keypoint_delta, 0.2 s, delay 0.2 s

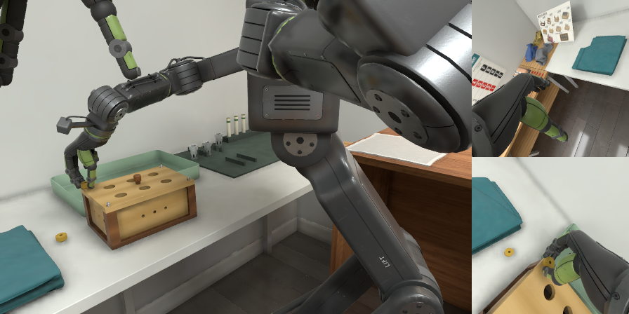R -379 312 782, 0 100 0, -88 0 47, 16, tips 13 31 124, 24 60 125, 6 64 126, -10 41 58, -21 41 52. L -160 18 330, 1 100 0, 99 -1 12, 96, tips 15 12 123, 21 -106 124, 4 -106 125, -13 -107 122, -28 -104 102. Base. Camera 1192, -1 31 95, 100 3 0

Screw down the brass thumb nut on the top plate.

R501500500484501505514501497t507519494i498492497m499487494r499501499l500501499 L500500500 B500500500
